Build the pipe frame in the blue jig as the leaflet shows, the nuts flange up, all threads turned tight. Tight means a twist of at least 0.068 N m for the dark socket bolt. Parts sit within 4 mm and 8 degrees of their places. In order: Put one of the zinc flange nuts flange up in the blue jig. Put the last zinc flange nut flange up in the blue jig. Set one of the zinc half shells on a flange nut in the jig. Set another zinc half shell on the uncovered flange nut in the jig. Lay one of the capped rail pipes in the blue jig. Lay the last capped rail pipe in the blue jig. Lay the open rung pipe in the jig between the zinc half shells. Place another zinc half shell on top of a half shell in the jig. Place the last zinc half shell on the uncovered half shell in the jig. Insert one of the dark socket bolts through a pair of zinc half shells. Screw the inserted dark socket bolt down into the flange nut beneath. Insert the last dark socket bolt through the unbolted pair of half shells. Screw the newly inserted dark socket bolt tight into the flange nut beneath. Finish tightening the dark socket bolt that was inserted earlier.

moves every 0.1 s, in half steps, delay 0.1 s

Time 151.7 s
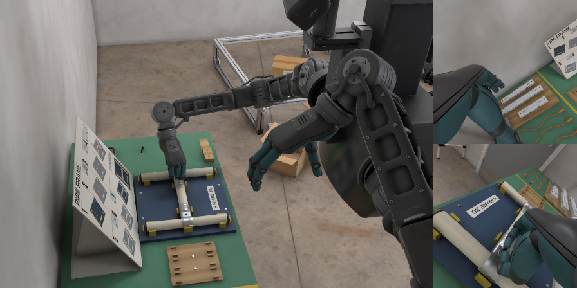C535 R474762574500600501537501407000t517536606i518557608m506544574r490540566e546706618 L533639425500600500599500516096t515512623i521394624m504394625r487393622e583640357

R498504502500586500500t501500499i501498498
R501504506500610500500t501504498i500499498m500500498r500501498e590490537
R499502506500616500500t501506498i500498499m500500497
R500502502498612502500i501496498m500500497r500500497e589498519
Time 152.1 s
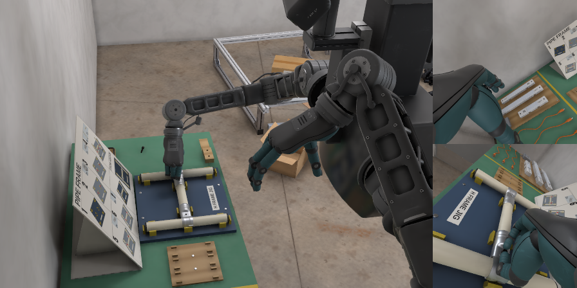C535 R473762575501600501479502402000t517535605i519556607m506544573r490541565e561704624 L533639425500600500599500516096t515512623i521394624m504394625r487393622e583640357

R500502500498608502500t501505499i501494498m500500497r500500497e588530490
R502502502498606502500t500506498i501494497m500500497r500500497e581554467
R502502502500606502500t501506498i501493497m500500497r500501497
R502502502500608502500t501507497i502492496m500500497e558578429
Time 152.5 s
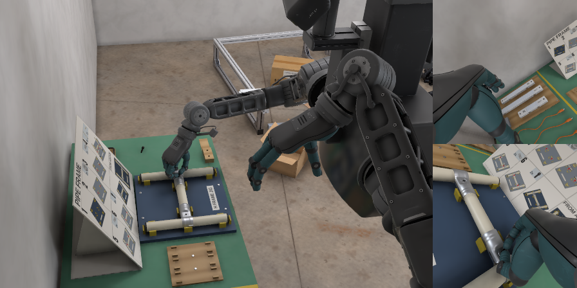C535 R473762576501600500418501443000t517536605i519555608m506544569r490541561e577711620 L533639425500600500599500516096t515512623i521394624m504394625r487393622e583640357

R502502502500612502500t501508497i502491495m500500497r500501498
R502502500500616502500
R504502499500618500500t501509496i501490494m500500498r500501498
R502502500500618500500
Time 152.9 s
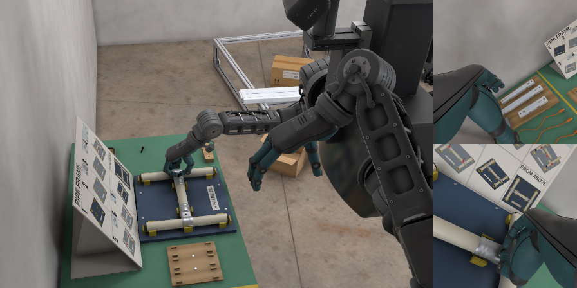C535 R474763576501600499401501517000t518536606i520555608m506544566r490542559e583729599 L533639425500600500599500516096t515512623i521394624m504394625r487393622e583640357

R504502499502618500500t501510495i501489493m500501498r500501498
R504502497502618500500e442546378
R504502497502618500500e427528399
R502502498502590500500
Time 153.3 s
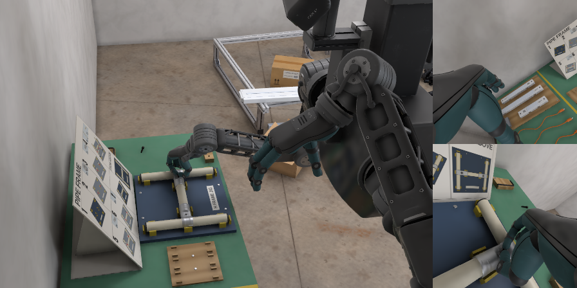C535 R475763576500600498444501583000t518536606i519555608m506545564r490543556e573739576 L533639425500600500599500516096t515512623i521394624m504394625r487393622e583640357

R502502498502546500500
hold
hold
hold
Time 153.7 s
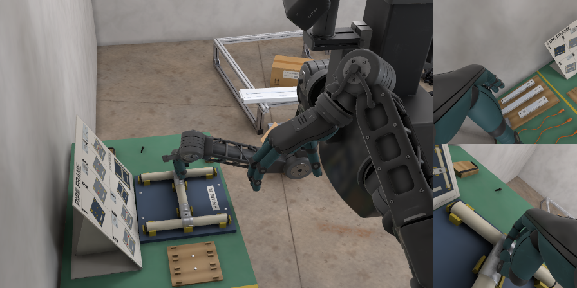C535 R475763576499600499472501596000t518536606i519555608m506545564r490543556e569740571 L533639425500600500599500516096t515512623i521394624m504394625r487393622e583640357

R500498498t501507497i501492495m500500499
R500496498500492498500t500502499i500497499m500500499
R498498500500456498500t500499500i500501500m500500501
R498498502500414500500t500496501i500504500m500500501e552480588
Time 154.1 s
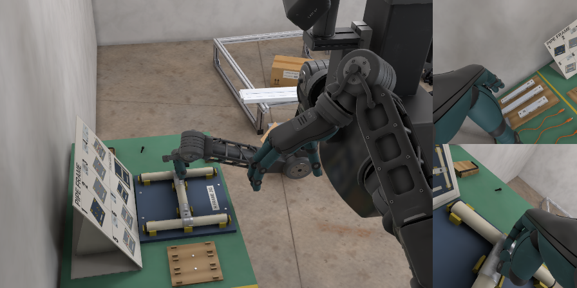C535 R475763576500600499461501592000t518536606i519556609m506545563r490543556e570739573 L533639425500600500599500516096t515512623i521394624m504394625r487393622e583640357

R500500502500390500500t500495501
R498500500500384500500t500498500i500505500m500500501r500500501
R496500499500384500500m500499505r500498505
R496498499500384500500i500501499m500499507r500497506
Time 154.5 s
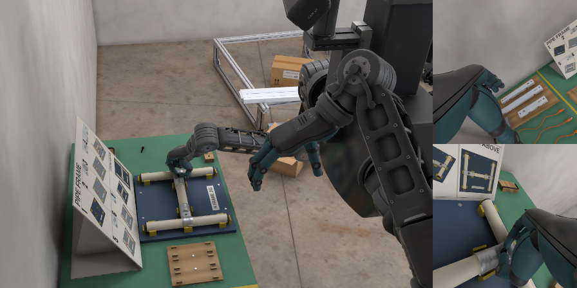C535 R474763576501600500408501538005t518533606i519561609m506545566r490542558e581731596 L533639425500600500599500516096t515512623i521394624m504394625r487393622e583640357

R498498498498384500500m500499507r500498507
R498500500498384498500m500500505
R498500498498388500500m500500503r500500503
R496498499498392500500e443408577
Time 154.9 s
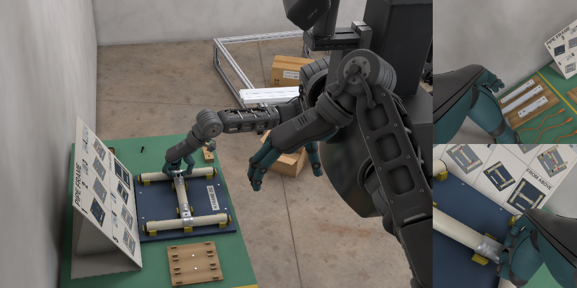C535 R474762576501600501408502460004t518533606i519561608m506544573r490540565e578712620 L533639425500600500599500516096t515512623i521394624m504394625r487393622e583640357

R498498498498396498500r500500501
R498498500498396498500e429462521
R498500500500392500500
R500500498500388500500
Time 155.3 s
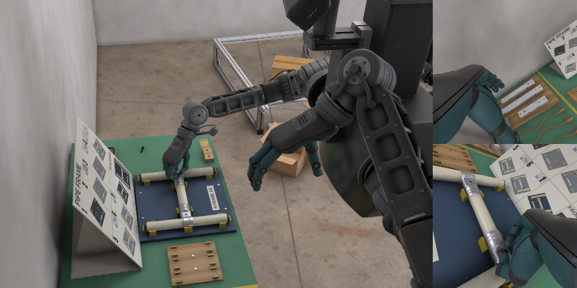C535 R473762575501600501450501413004t518533606i519561608m506544574r490540566e564703626 L533639425500600500599500516096t515512623i521394624m504394625r487393622e583640357

R502500498500386498500i499500500
R504500497500384498500
R504500497500412498500
R502498498500454500500
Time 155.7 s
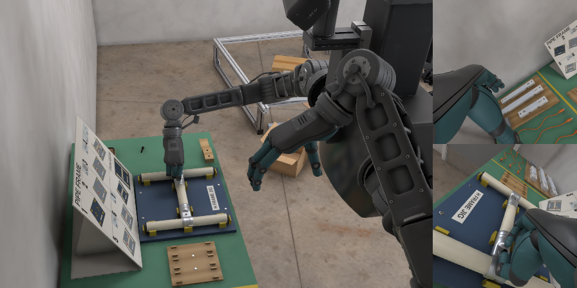C535 R474762574500600500532501405004t518533606i518561608m506544574r490540566e547705619 L533639425500600500599500516096t515512623i521394624m504394625r487393622e583640357

hold
hold
hold
R496504499t500504500i501495500
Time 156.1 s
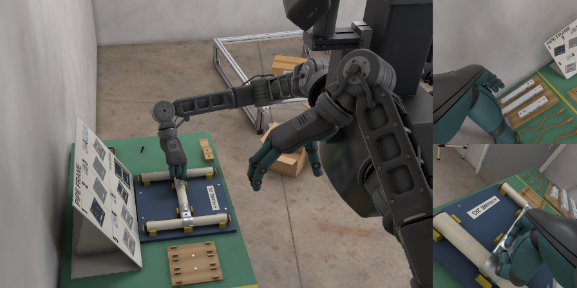C535 R474762574500600501537501407004t518533606i518561608m506544574r490540566e546705619 L533639425500600500599500516096t515512623i521394624m504394625r487393622e583640357

R496506501
Ri501495500
R500504500500508500500t500498500i500495500
R500504500500546500500t500499500i500499499
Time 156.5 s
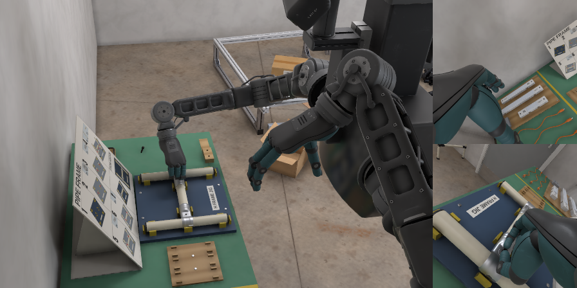C535 R473762574500600501537501407000t518536606i519556608m506544574r490540566e546705618 L533639425500600500599500516096t515512623i521394624m504394625r487393622e583640357

R498504502500588500500t500502499i500498498m500500499r500500498
R499504504500612500500m500500497r500500497
R499504504500616500500t500504499i500497500e591484534
R500504502498612502500m500500497r500501498e590502516
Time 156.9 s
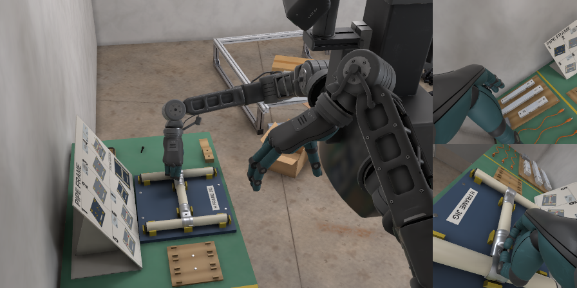C535 R473762575501600501479501402000t517535605i519556607m506544572r490540564e561702625 L533639425500600500599500516096t515512623i521394624m504394625r487393622e583640357

R500504500498610502500i501496499e588530492
R502504502498606502500t501504499i501496498m500500498r500501498e581546473
R502504500500604502500
R502504500500606502500t501505498i501495497m500500498r500500498e557576435
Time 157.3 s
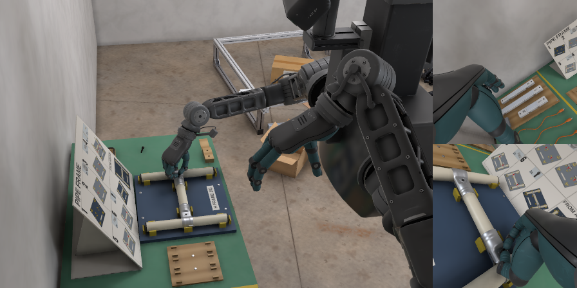C535 R473763576501600500413501450000t517535605i519555608m507544569r490542561e576710622 L533639425500600500599500516096t515512623i521394624m504394625r487393622e583640357

R502502500500612502500
R502502500500616502500
R502502500500618502500
R502502500500620502500t501507498i501493497m500500498r500500499
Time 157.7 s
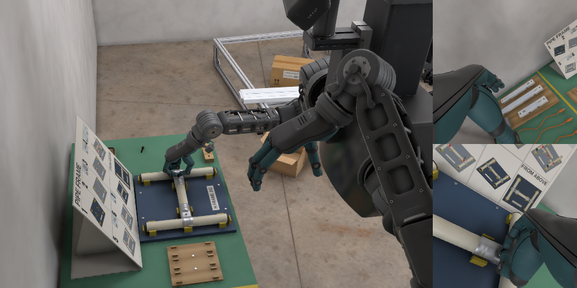C535 R474763576501600500401501516000t517535605i519555608m507544568r490541560e582728601 L533639425500600500599500516096t515512623i521394624m504394625r487393622e583640357

R502502500500620502500
R502502498500618500500t501508497i501492495r500501498e444550378
R504502497500618500500e428532395
R502502498502594500500t502509496i502491494m500501498r500501498
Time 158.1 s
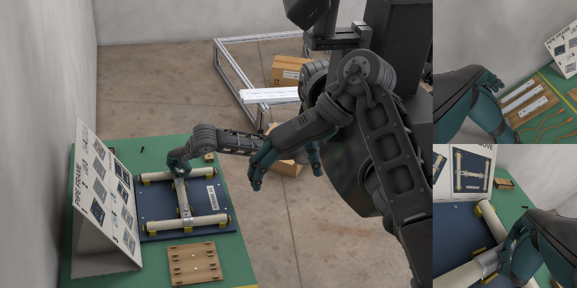C535 R475763576500600498453502588000t517535606i519555608m507544566r490542558e572739577 L533639425500600500599500516096t515512623i521394624m504394625r487393622e583640357

R502502498502552500500e463506462
Rt502510495m500501498
hold
hold
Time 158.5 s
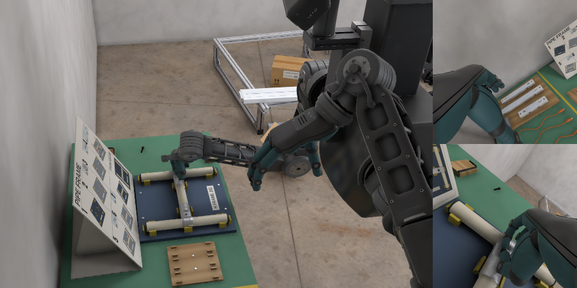C535 R475763576500600499474501596000t518536606i522555608m507545564r490543557e567739573 L533639425500600500599500516096t515512623i521394624m504394625r487393622e583640357

R498500498t501508497i498492495r500500499
R498498500500492500500t500503499i499497498
R498498500500456500500t500499500i500501500r500500501
R498500502500414498500t500496502i502503500r500500501
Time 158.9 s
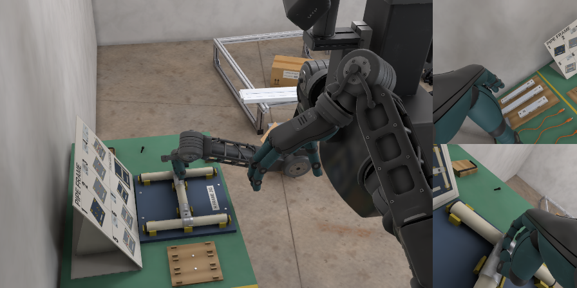C535 R474763576500600499463501593000t517536606i521555608m507545563r490543556e569739575 L533639425500600500599500516096t515512623i521394624m504394625r487393622e583640357

R498500502500388498500t500496500e565464612
R498500502500382500500t500498500i499505500m500499505r500499503
R498500500500382500500m500498507r500498506
R498500498498384500500i497502500m500499507r500498506
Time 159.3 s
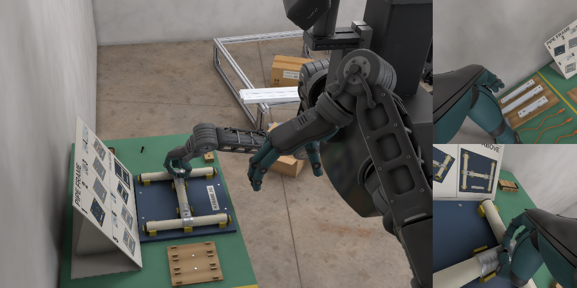C535 R474763576501600500412501548004t517533606i522560608m507544566r490542559e580730598 L533639425500600500599500516096t515512623i521394624m504394625r487393622e583640357

R497498496498384500500i498501500m500500506r500499505
R496498499498384500500
R496498501498390500500i499500499r500500502
R496498501498396500500e445406577
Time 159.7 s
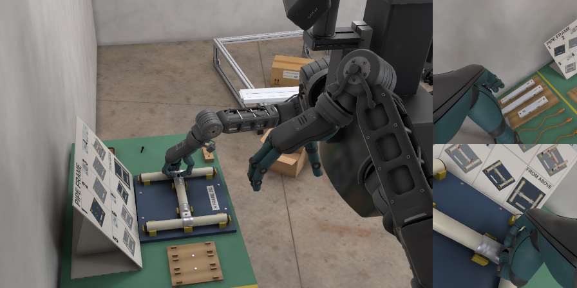C535 R473763576501600501405502470004t517533606i519561608m507544573r490540565e577710621 L533639425500600500599500516096t515512623i521394624m504394625r487393622e583640357

R498500498498398500500i499500500
R498500498498398498500e432462520
R498498500500396498500
R500498498500390498500
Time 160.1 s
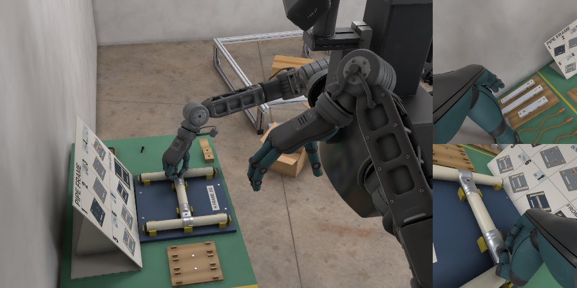C535 R473762575501600501455502411004t517533606i518561608m507544574r490540566e564701627 L533639425500600500599500516096t515512623i521394624m504394625r487393622e583640357

R501500496500386500500
R505502495500384498500
R508502497500404498500
R504502499500446498500
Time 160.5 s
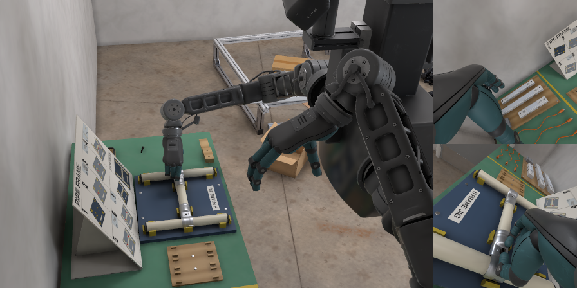C535 R473762574500600501529501404004t517533606i518560607m507544574r490540566e547704620 L533639425500600500599500516096t515512623i521394624m504394625r487393622e583640357

R502500502500482500500
hold
hold
R498502500t500504500i500495500
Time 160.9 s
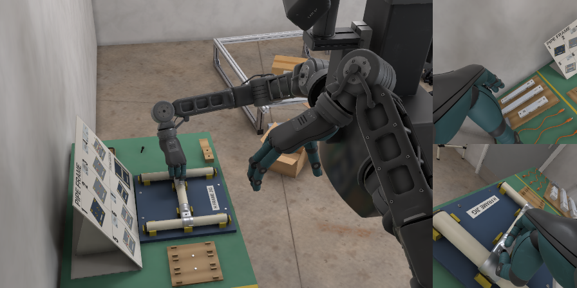C535 R474762574500600500537500407004t517533606i518561608m507544574r490540566e546704619 L533639425500600500599500516096t515512623i521394624m504394625r487393622e583640357

R498504500t500505500
R500504500i501495500
R500504500500508500500t500497500i500495500
R500504500500544500500t500499499i500498499
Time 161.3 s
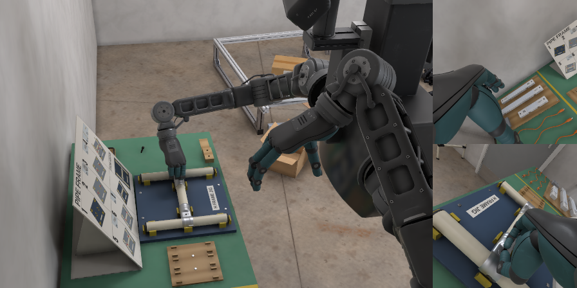C535 R473762574500600501537501407000t517536606i519556608m507544574r490540566e546705619 L533639425500600500599500516096t515512623i521394624m504394625r487393622e583640357

R500504502500586500500t501502498i501497498m500500499r500500499
R501504506500612500500t501505498m500500497r500500497
R501504504500616500500e588476539
R500504502500612502500m500500497e587496519
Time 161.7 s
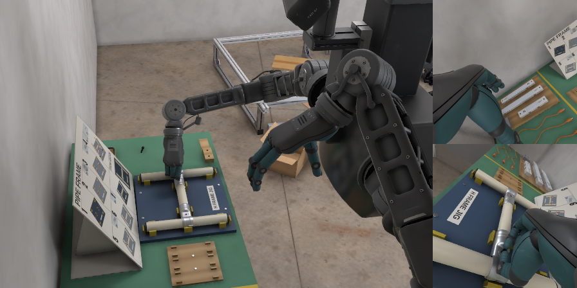C535 R473762575501600501479501402000t517535605i519556607m507544572r490540564e560701626 L533639425500600500599500516096t515512623i521394624m504394625r487393622e583640357

R502504498498608502500i500496498r500501498e593546483
R502504500498608502500e590574458
R502504500498608502500t501505499i501495498m500500498r500501498
R502502502500610502500e560582426
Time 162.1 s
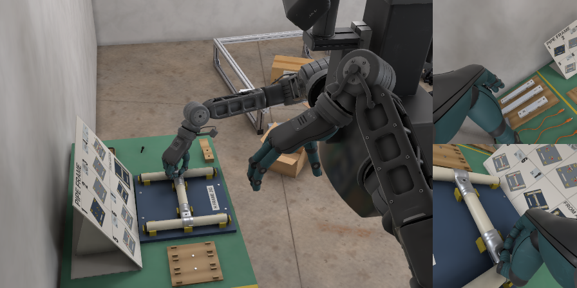C535 R473763576501600500418501443000t518536605i519556607m507544569r490541561e577711620 L533639425500600500599500516096t515512623i521394624m504394625r487393622e583640357

R502502502500614502500
R502502500500616502500t501506498i501493497m500500498r500500498
R502502500500618502500
R502502500500618500500t501507497i501492496m500500498
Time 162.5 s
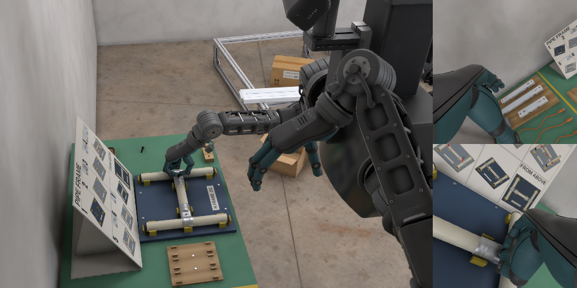C535 R474763577501600499404501527000t518536605i519555608m507544567r490542559e582729599 L533639425500600500599500516096t515512623i521394624m504394625r487393622e583640357

R504502497500618500500
R502502498502618502500t501509496i502491494m500501498r500501498e444544378
R502502498502618502500e429528399
R502502498502590500500t501511495i501489493m500501498
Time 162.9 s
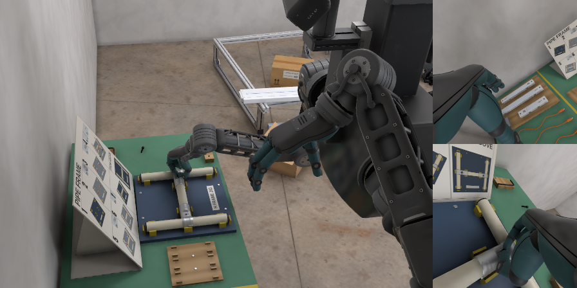C535 R475763576500600499453501588000t518536606i521555608m507545565r490542557e572739576 L533639425500600500599500516096t515512623i521394624m504394625r487393622e583640357

R500502498500546500500
hold
hold
R500500500t502508496i497491494r500500499
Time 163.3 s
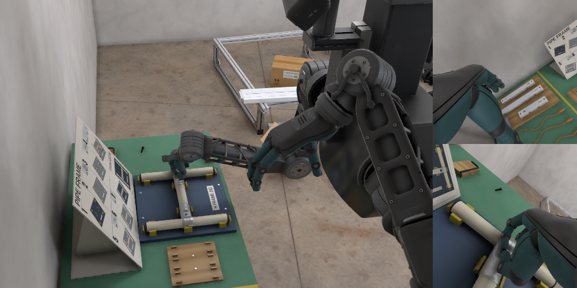C535 R475763576500600499472501596000t517536606i524554608m507545563r490543557e568740571 L533639425500600500599500516096t515512623i521394624m504394625r487393622e583640357

R500498500500494500500t501502499i499497498r500500499
R498498500500456500500t500499500i500501500r500500501
R496500503502414498500t500496501i501504500r500500501e552480588
R499500504502388498500t500496500
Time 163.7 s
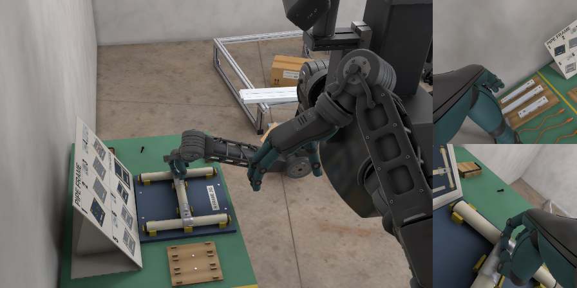C535 R474763576500600499446501584000t517535606i524555607m507545563r490543557e573738579 L533639425500600500599500516096t515512623i521394624m504394625r487393622e583640357

R498500502500384500500t500498500i499505500m500499504r500499503
R498500498498382500500i497504501m500500506r500499505
R497500496498382500500i495503500m500500506r500498506
R496498499498382500500m499500506r500499505
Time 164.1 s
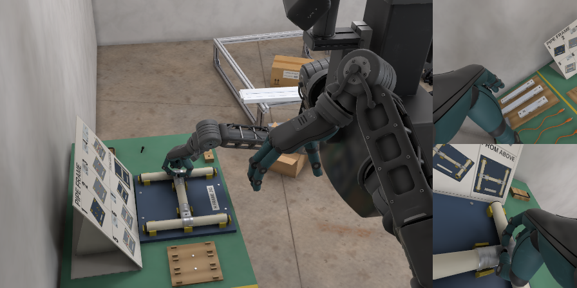C535 R474763576502600500404501528004t517533606i522560608m507545568r490541561e582727603 L533639425500600500599500516096t515512623i521394624m504394625r487393622e583640357

R496498501498384500500i497500500m499499505r500499504
R498498500498388500500i498500500
R498498500498392500500e443406579
R498498498498396500500
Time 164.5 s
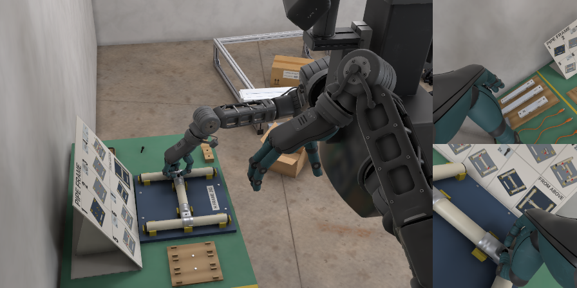C535 R474763576501600501413502451004t517533606i518561608m506544574r490540566e575707623 L533639425500600500599500516096t515512623i521394624m504394625r487393622e583640357

R496498499498398500500e430464519
R498498498500396498500
R499500496500390498500
R502500498500386498500
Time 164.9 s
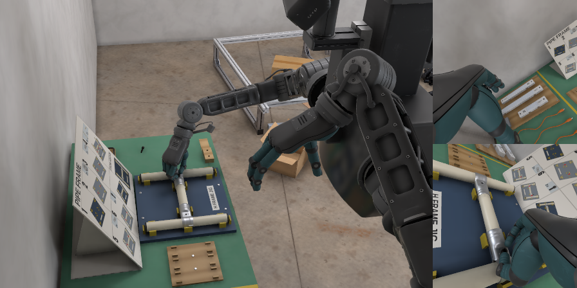C535 R473762575501600501467502406004t517533606i518561607m506544574r490540566e559703625 L533639425500600500599500516096t515512623i521394624m504394625r487393622e583640357

R506502497500384498500
R506500497500406500500i500500501
R502500498500450500500
hold
